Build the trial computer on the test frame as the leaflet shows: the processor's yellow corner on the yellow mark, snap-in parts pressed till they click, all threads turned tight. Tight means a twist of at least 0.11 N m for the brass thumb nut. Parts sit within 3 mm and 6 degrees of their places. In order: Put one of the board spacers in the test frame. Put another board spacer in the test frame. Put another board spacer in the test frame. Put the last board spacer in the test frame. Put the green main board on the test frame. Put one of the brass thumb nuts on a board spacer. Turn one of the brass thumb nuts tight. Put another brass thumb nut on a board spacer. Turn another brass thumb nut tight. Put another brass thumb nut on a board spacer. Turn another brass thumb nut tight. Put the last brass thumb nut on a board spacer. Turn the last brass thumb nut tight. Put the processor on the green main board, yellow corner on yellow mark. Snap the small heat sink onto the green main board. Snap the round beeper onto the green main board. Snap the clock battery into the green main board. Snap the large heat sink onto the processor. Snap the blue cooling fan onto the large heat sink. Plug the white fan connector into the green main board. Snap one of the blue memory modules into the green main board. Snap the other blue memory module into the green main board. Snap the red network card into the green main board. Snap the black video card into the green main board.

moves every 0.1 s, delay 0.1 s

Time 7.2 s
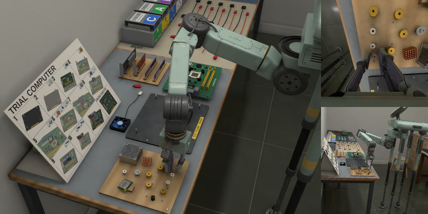C541 R508726441500600500408500540023e526655530

R500500500500500499485
R500500500
hold
hold
hold
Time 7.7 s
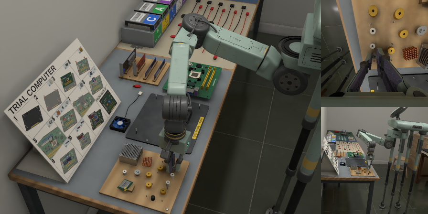C541 R508726441501600500408500540011e525655530

hold
R500500500500500500497
hold
hold
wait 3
R500491500
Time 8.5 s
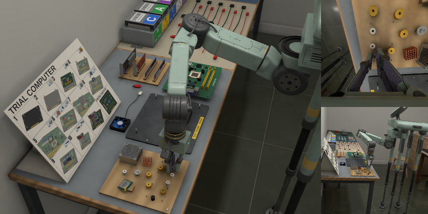C541 R508726441501600500408500540010e525655530

R500483501
R501480505
R504483512
R509490527
R513496541500500501500
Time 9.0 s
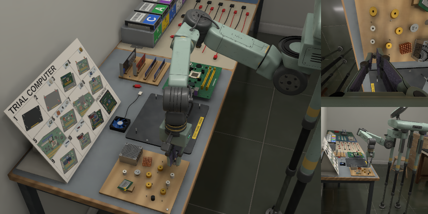C541 R510718445500600500408500540010e529651535

R515500549
R516501550
R513502538
R508502524
R504502512
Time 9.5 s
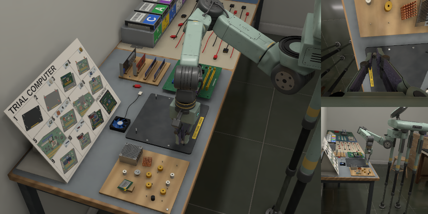C541 R517718467499600500408499540010e542650555

hold
hold
hold
R499501499500500499500
R499502499
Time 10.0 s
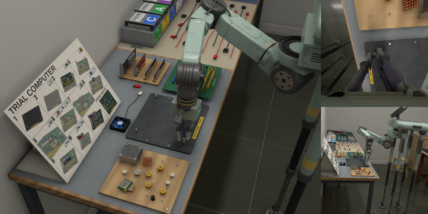C541 R518718469500600500408500540010e542651556

R500505500
R500508500
R500513500
R500516500
R500515500
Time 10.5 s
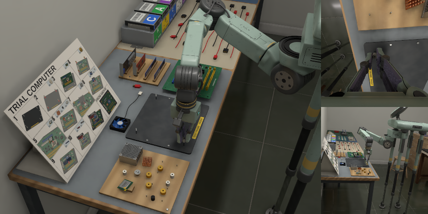C541 R517723469500600500408500540010e541653556

R500511500
R500505499
hold
hold
R500500500500500500511
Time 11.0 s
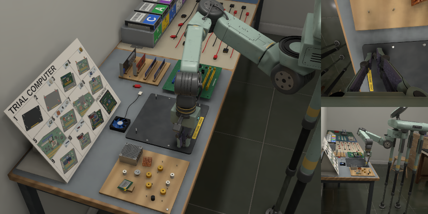C541 R517726469500600500408500540010e541654556

hold
hold
hold
hold
hold
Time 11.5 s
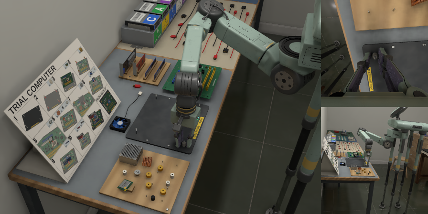C541 R518726469500600500408500540021e541654556

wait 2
R500493500
R499484499
R497474498
R493470496500500500503
R483477489
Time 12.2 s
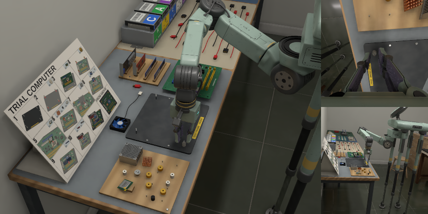C541 R516717468500600500409500540022e542650555

R473488482
R463497475
R455499471
R453500469
R452500468
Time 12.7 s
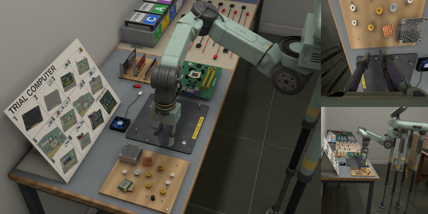C541 R496713456501600500408501540025e531651539

R452501468
R453501470
R456501471
R462503475
R472510482
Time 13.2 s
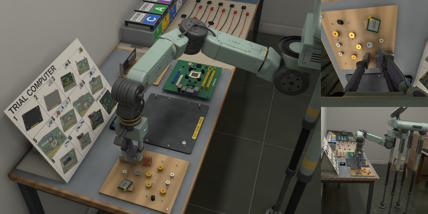C541 R473714441502600500408501540025e522655516

R482517489
R492518495
R498514499
R500507500
hold
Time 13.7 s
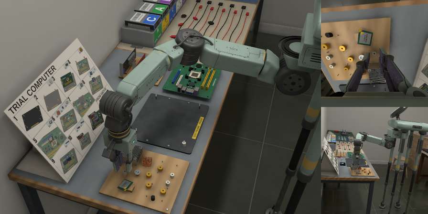C541 R468721438501600500408501540024e520660512

hold
hold
R500504500
R501509500500500501500
R501512500
R501511500
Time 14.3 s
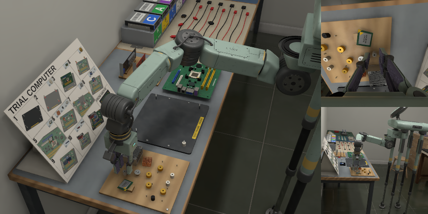C541 R469724438500600500408500540025e520661512

R500506500
R500502500
hold
R500500500500500500484
hold
hold
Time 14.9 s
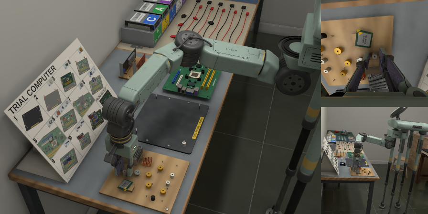C541 R469726438500600500408500540022e520662512

hold
hold
hold
hold
R500500500500500500497
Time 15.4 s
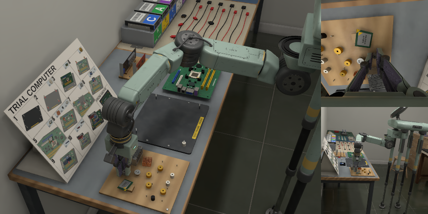C541 R469726438500600500408500540010e520662512

hold
hold
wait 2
R500493500
R500484501
R501473506
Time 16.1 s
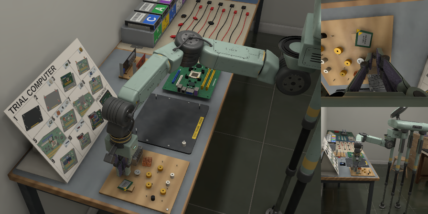C541 R469724438500600500408500540010e520660512

R502468514
R504474527
R506485540
R506494550
R507498554
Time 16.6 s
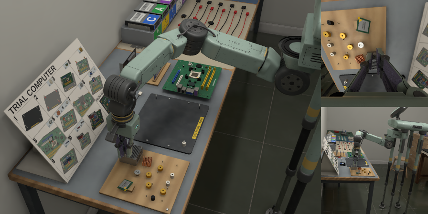C541 R471712451499600500408499540010e525654527

R508501555
R508502554
R507508549
R505513540
R503515527
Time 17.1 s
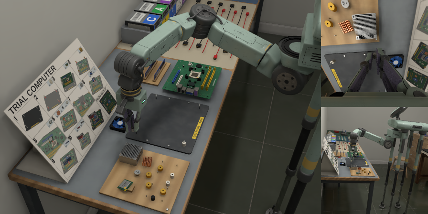C541 R475714478499600500408499540010e535654548

R502513516
R501507506
hold
hold
hold
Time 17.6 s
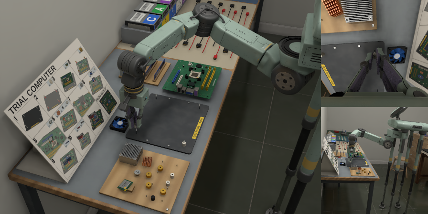C541 R476718484499600500408499540010e537656551

hold
R500504500500500499500
R500509500
R500515500
R501517499
R500515500
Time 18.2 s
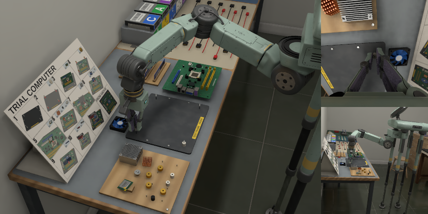C541 R476723484500600500409500540010e536658551

R500511500
R500506500
hold
hold
R500501500500500500512
R500500500
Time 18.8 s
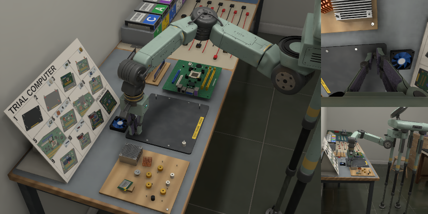C541 R476726484500600500408500540010e536660552

hold
hold
hold
hold
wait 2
R500493500
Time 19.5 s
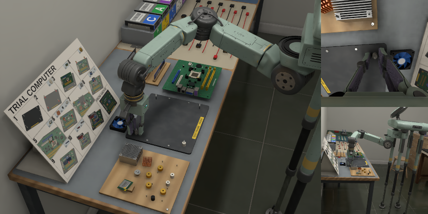C541 R476726484500600500408500540022e536660552

R501485499
R503475495
R506470490
R513477479e497491491
R520488470
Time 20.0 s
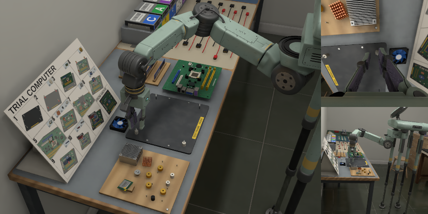C541 R478715480500600500408500540022e536654549

R525496461
R528498456
R530500453
R529500453
R528501456
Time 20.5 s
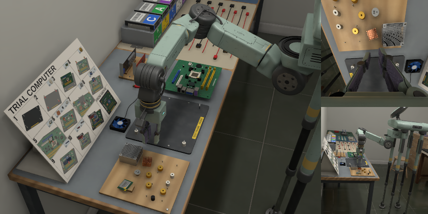C541 R493714457500600500408500540022e530651539

R529504456
R528511457
R523516463
R517516472
R510512484
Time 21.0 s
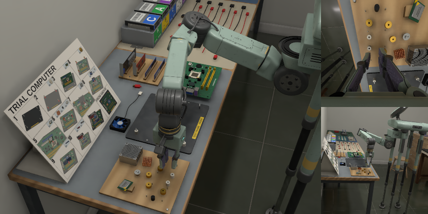C541 R505719436500600501408500540022e525652524

R505507493
hold
hold
hold
R500504500
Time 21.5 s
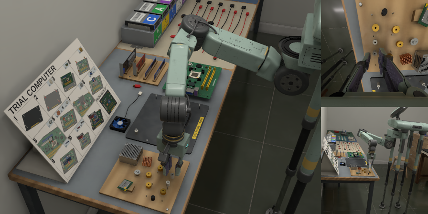C541 R507721434500600500408500540022e524653523

R500509500
R500512500
R500511500
hold
R500502500
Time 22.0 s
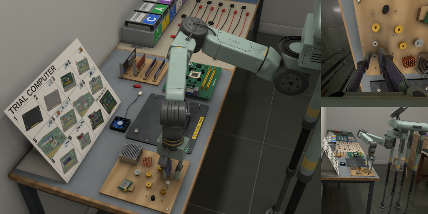C541 R507726434500600500408500540022e523655523

hold
R500500500500500500487
hold
hold
hold
hold
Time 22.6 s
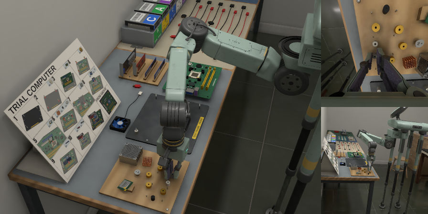C541 R507726434500600500408500540011e523655523

hold
R500500500500500500497
hold
hold
hold
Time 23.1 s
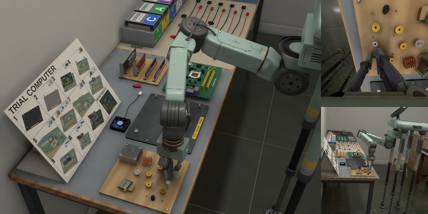C541 R507726434500600500408500540010e523655523

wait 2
R500493500
R500486501
R499481502
R499482505
R498487515
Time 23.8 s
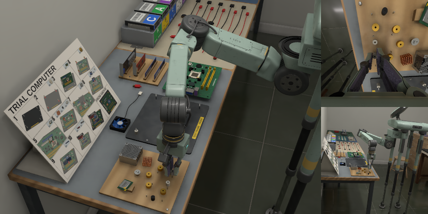C541 R506720435500600500408500540010e525652524

R496495526
R493499539
R492500547
R492501552
R493501552
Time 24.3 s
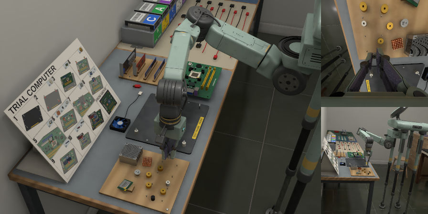C541 R504717453500600500408500540010e532651542

R492500552
R491500552
R492500553
R492500554
R492500553
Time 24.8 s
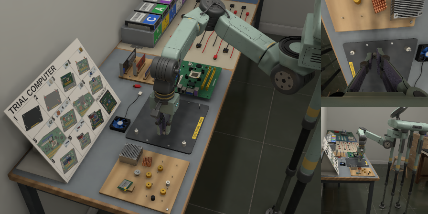C541 R500717478500600499408500540010e543653558

R492500553
R492500552
R492500552
R491500553
R492500551
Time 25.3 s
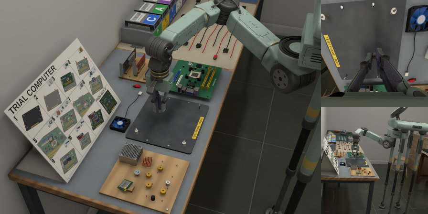C541 R496717510500600499408500540010e561656575

R493500548
R493501542
R495502530
R497502519
R499501509
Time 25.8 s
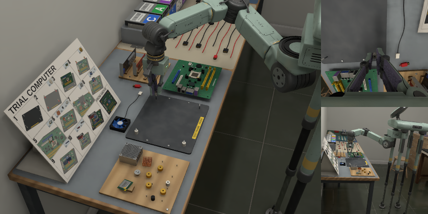C541 R493718531500600500408500540010e569658580

hold
hold
hold
hold
R500504499
R500509499500500501500
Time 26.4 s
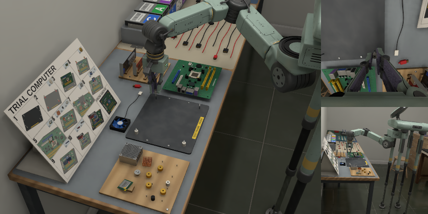C541 R493719532500600500408500540010e570658580

R500514499
R500516500
R500516499
R500512499
R500506499
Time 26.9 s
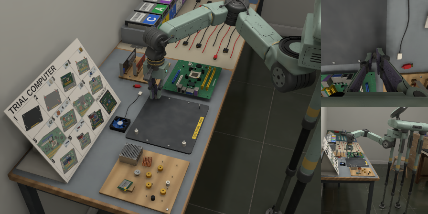C541 R493726532499600500409499540010e569661580

hold
hold
R500500499499500500511
hold
hold
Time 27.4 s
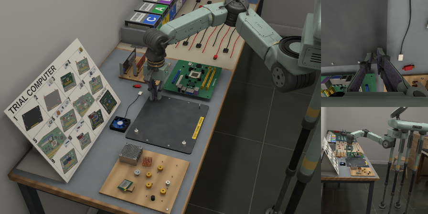C541 R493726532499600500408499540018e570662581

hold
hold
hold
R500493500
R500485500
R500481498
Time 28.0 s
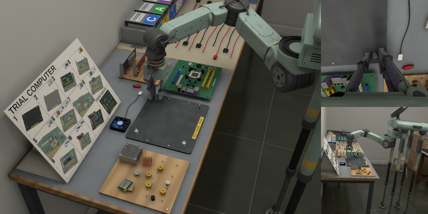C541 R493723532499600499408499540021e570660580

R501482493501500500503
R502489481
R503496469
R504500457
R505500449
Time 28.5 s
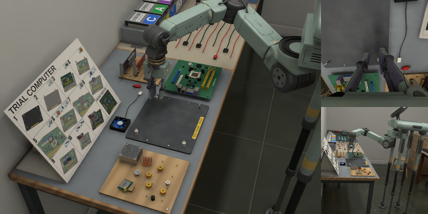C541 R494718520499600500409499540024e564657577

R506500445
R507500445
R507500445
R506500444e468500472
R506500445e468500468
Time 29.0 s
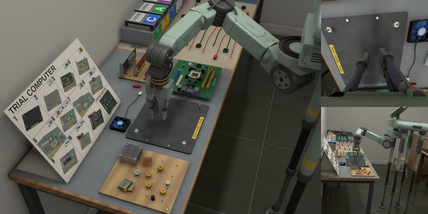C541 R497718490499600501409499540024e549654564

R506501444
R506500444
R506500445500500499500
R506500444
R506500445
